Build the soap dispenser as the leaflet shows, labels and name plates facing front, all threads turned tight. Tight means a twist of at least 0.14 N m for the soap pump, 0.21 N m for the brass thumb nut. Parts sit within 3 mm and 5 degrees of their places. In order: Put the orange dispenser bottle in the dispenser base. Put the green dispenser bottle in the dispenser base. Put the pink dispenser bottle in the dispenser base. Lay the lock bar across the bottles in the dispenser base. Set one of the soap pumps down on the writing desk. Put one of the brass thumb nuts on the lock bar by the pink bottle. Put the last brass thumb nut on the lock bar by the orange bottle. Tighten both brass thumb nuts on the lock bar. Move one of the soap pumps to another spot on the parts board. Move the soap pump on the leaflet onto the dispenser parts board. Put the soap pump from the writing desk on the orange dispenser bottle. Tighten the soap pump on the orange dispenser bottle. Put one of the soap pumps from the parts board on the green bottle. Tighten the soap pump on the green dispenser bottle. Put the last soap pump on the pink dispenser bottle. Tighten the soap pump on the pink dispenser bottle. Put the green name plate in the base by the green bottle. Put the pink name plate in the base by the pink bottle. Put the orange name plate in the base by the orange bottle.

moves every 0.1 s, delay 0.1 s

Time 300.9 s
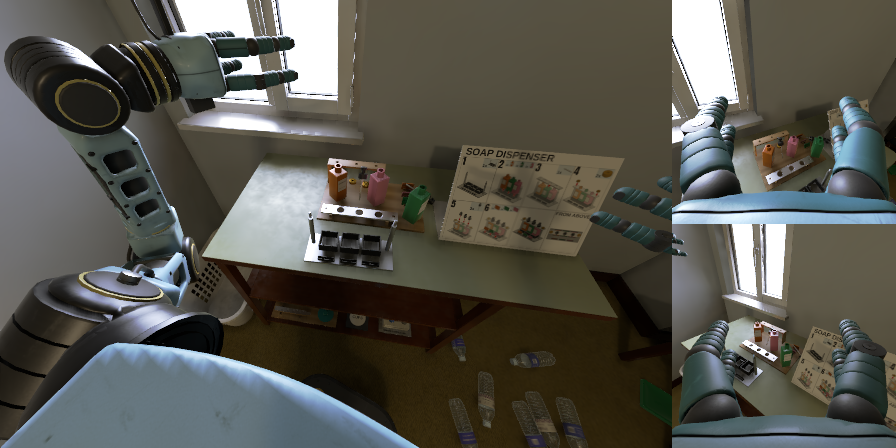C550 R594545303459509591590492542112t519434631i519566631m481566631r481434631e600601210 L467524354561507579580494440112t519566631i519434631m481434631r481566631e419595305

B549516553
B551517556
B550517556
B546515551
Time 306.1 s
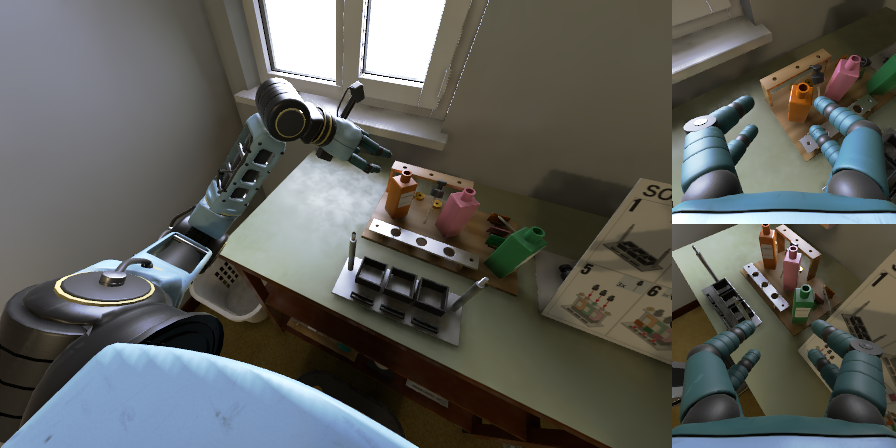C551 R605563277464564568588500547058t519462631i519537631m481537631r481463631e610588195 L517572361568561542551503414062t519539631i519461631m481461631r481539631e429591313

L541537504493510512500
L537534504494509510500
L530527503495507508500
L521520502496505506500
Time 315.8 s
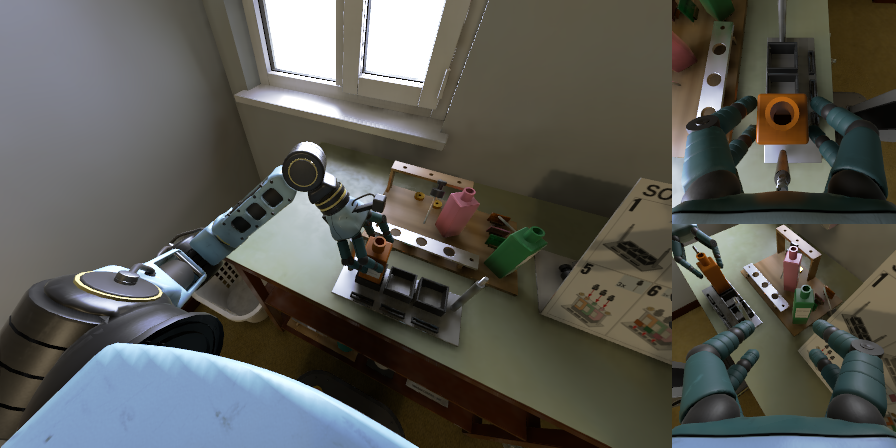C551 R605563277464564568588500547059t519462631i519538631m481538631r481462631e610588195 L518597313559576474460500409054t519535631i519464631m481464631r481535631e426598305

L475474512501507496500
L469472517503514491500
L465475522505525484500e482488501
L465479524507535480500e482482505
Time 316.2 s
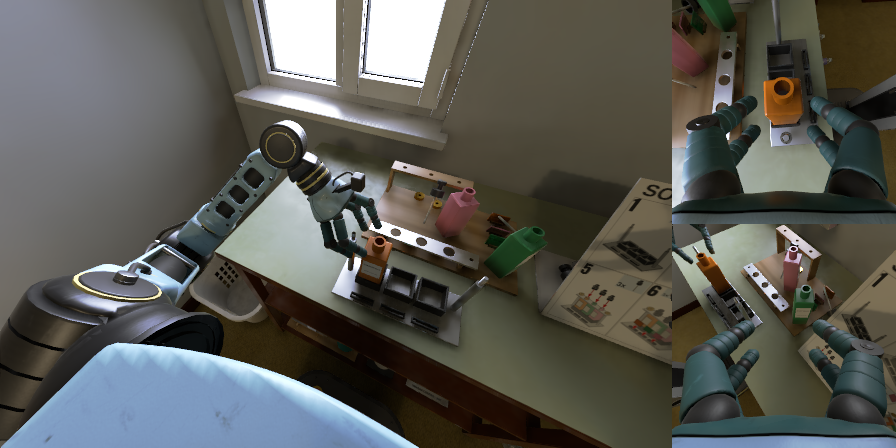C551 R605563277464564568588500547059t519462631i519538631m481538631r481462631e610588195 L509588318561573469450505413054t519535631i519464631m481464631r481536631e422595307

L474483523508541479500e492477514
L486485519510543482500e504470525
L502487512513544490500e520463535
L513489506517544498500e533455540
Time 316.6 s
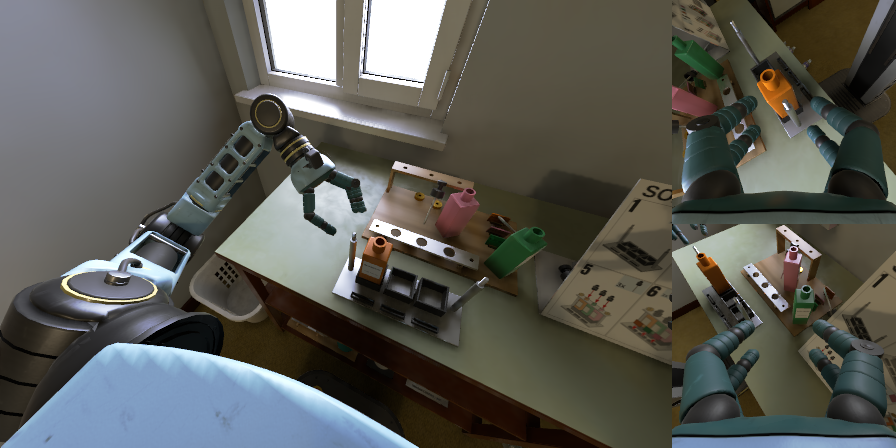C551 R605563277464564568588500547059t519462631i519538631m481538631r481462631e610588195 L501583325556563446419528449054t519535631i519464631m481464631r481536631e419588311

L523491501521544504500e545450539
L529493498522544505500e551447533
L533493497523543505500e554446525
L535494496523543505500e557443517
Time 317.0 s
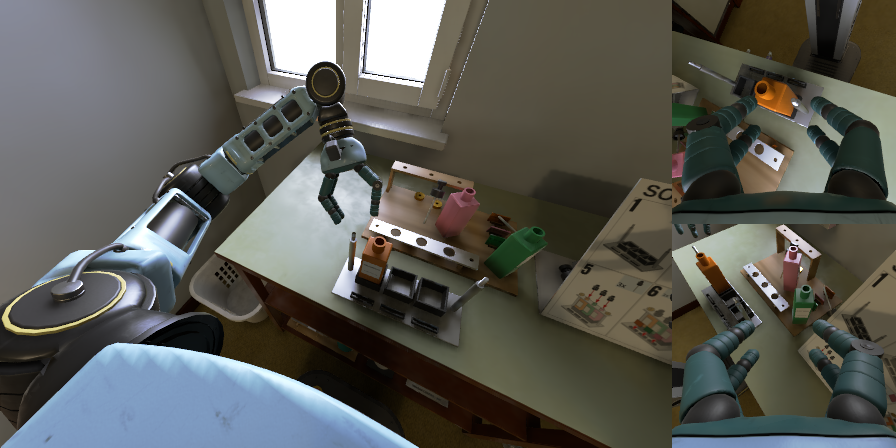C551 R605563277464564568588500547059t519462631i519538631m481538631r481462631e610588195 L508580326521578441405531507054t519535631i519464631m481464631r481536631e433571325

L535494495524543505500e557441509
L535494494524544505500e556439500
L534494494523544505500e553440491
L534495494523544505500e550441483
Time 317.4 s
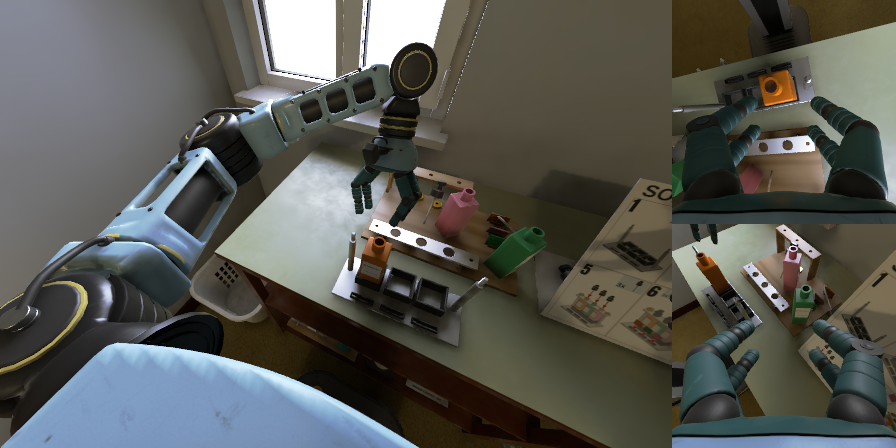C551 R605563277464564568588500547059t519462631i519538631m481538631r481462631e610588195 L521579325487592463423515563054t519535631i519464631m481464631r481536631e453550329

L534496494523544504500e546446477
L534495494523544504500e542448471
L533496495523544504500e538458469
L532497496523544504500e532471472
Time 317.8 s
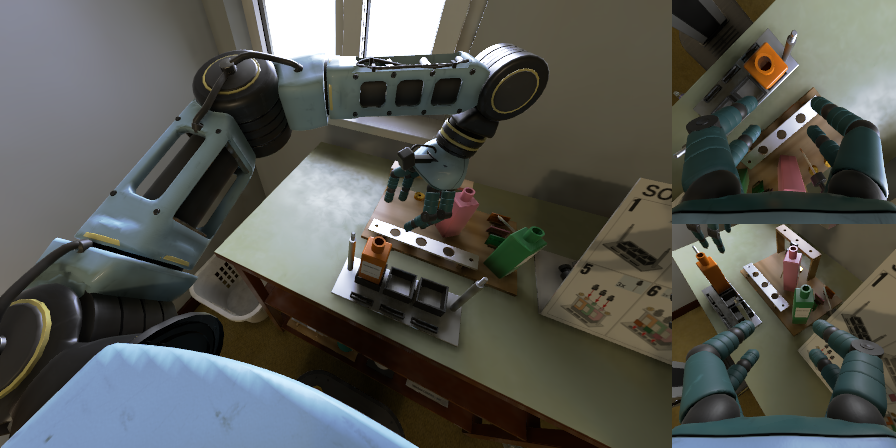C551 R605563277464564568588500547059t519462631i519538631m481538631r481462631e610588195 L532577325471596502468489594054t519535631i519464631m481464631r481536631e470530322

L530498497523545504500e525482478
L528498498522545504500e517487483
L525499498522545505500e510488487
L523500498522545505500e504488490
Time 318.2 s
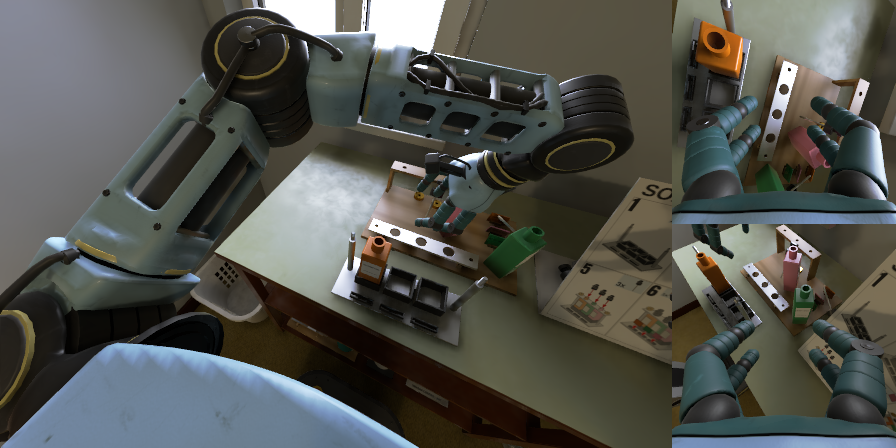C551 R605563277464564568588500547059t519462631i519538631m481538631r481462631e610588195 L543576326477587542522462590054t519535631i519465631m481464631r481536631e480521313

L522500498522545505500
L521501499522545505500
L521501500522545505500
L521501501522546505500
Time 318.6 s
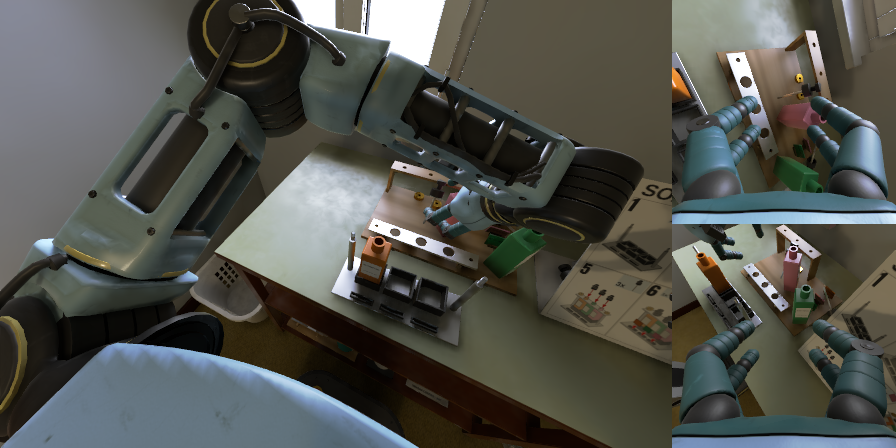C551 R605563277463564568588500547059t519462631i519538631m481538631r481462631e610588195 L552575328502570571566446552054t519535631i519465631m481464631r481536631e480517311

L521500502521546505500
L520501502521546505500
L520501503521545505500
L520502503521546505500
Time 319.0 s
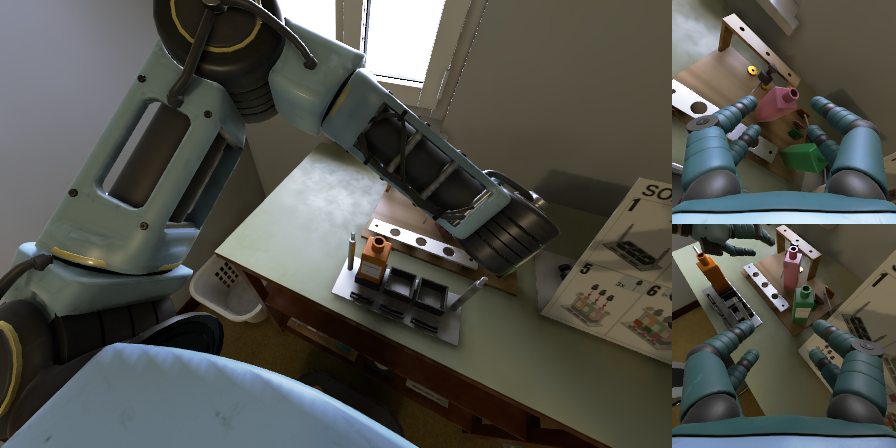C551 R605563277463564568588500547059t519462631i519538631m481538631r481462631e610588195 L560575330539551577584445494054t519535631i519465631m481465631r481536631e475514312

L520501502521546505500
L520501502521546505500
L519501500521546505500
L519502500521546505500
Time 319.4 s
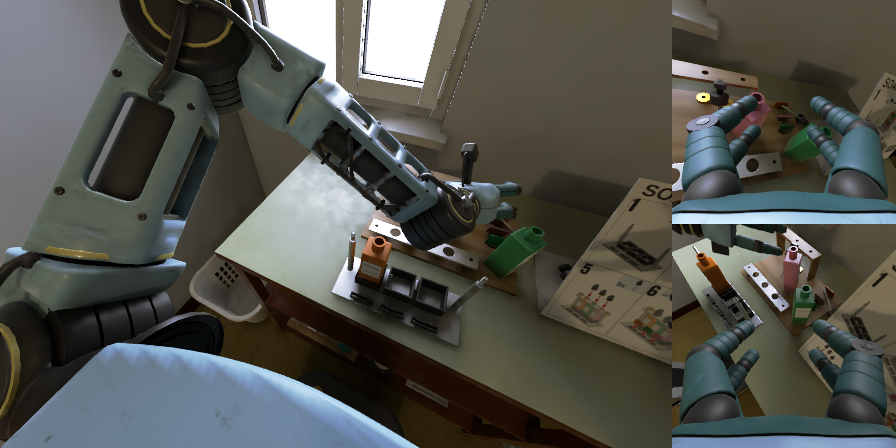C551 R605563277464564568588500547059t519462631i519538631m481538631r481462631e610588195 L569574332573537557568461438054t519535631i519465631m481465631r481536631e466514315

L518502498521546506500
L519503497520545507500
L523503494517541513500
L529504489512535521500
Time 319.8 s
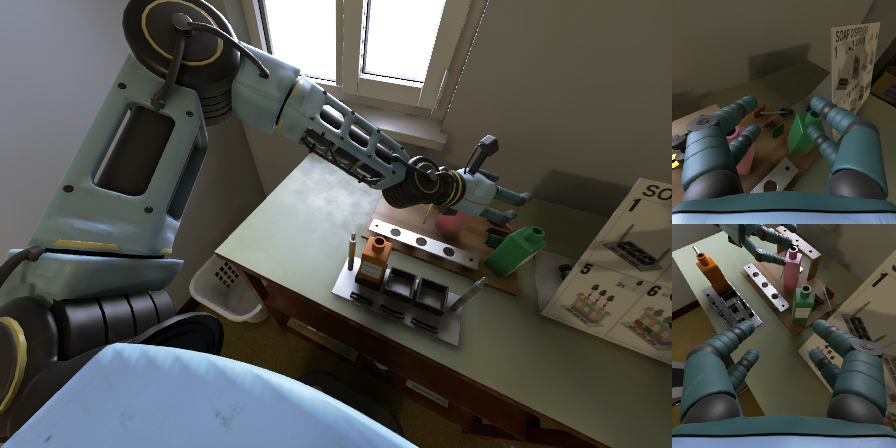C551 R605563277464564568588500547059t519462631i519538631m481538631r481462631e610588195 L577574332592534520526487404054t519535631i519465631m481465631r481536631e459519320

L536504479507526530500
L538504472504517535500
L532502472503509532500
L523501476502505525500e550500461
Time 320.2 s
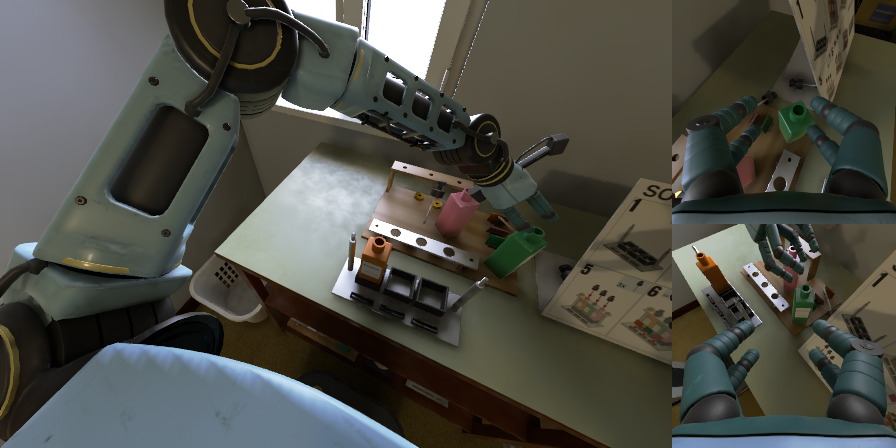C551 R605563277464564568588500547059t519462631i519538631m481538631r481462631e610588195 L590577325577564497497500400054t519535631i519465631m481465631r481536631e475514311

L512500486501502514500
L503500494
hold
hold
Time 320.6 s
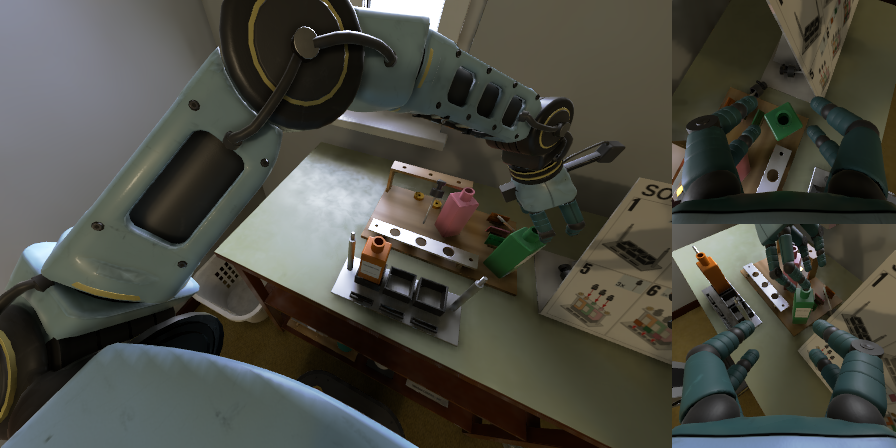C551 R604563277464564568588500547059t519462631i519538631m481538631r481462631e610588195 L594578321564576496494500400054t519535631i519465631m481465631r481536631e488513301

hold
hold
L499500500
L501503500t500495500i500505500m500505500r500495500
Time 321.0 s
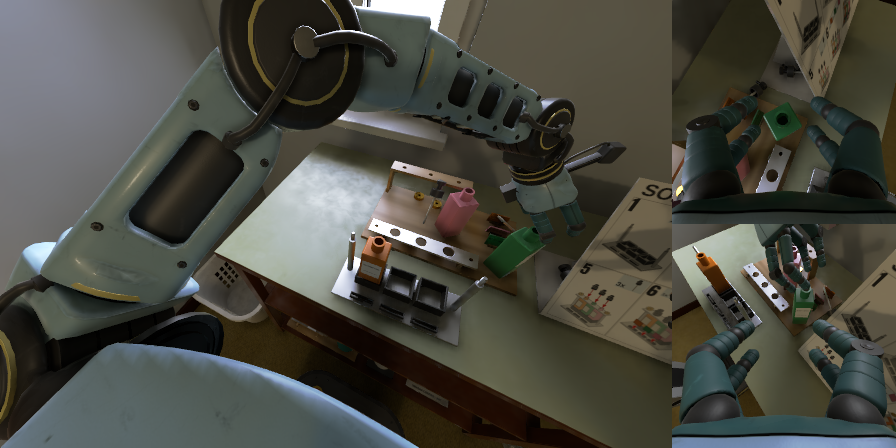C551 R605563277464564568588500547059t519462631i519538631m481538631r481462631e610588195 L594578320564576496494500400054t519535631i519465631m481465631r481536631e488513301

L505509500
L508514499t500495500i500505500m500505500r500495500e509517505
L509516499t500498500e509521508
L508515499t500494499i500510498m500510498r500490498e508520507
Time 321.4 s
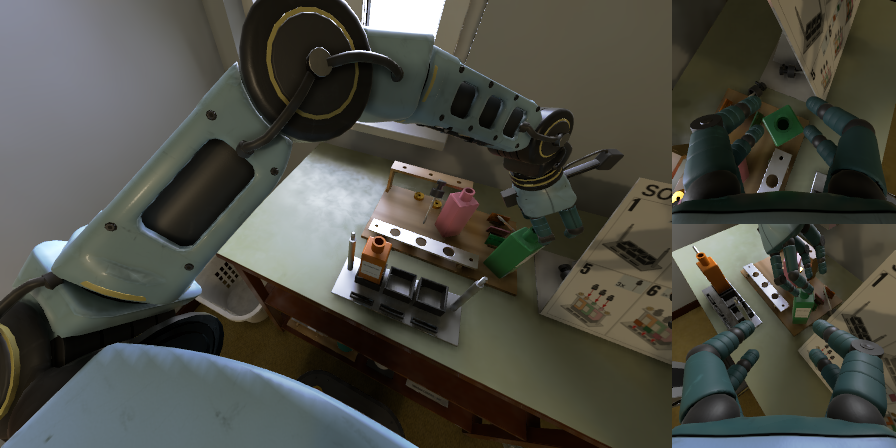C551 R605563277464564568588500547059t519462631i519538631m481538631r481462631e610588195 L597581321564577496494500400045t519530631i519469631m481469631r481531631e490516302

L507512499t500497499i500505499m500505499r500496499e507517504
L504508499t500500501i500499500m500499500r500500501e506512502
Lt500502501i500497501m500496501r500503501e504507502
hold
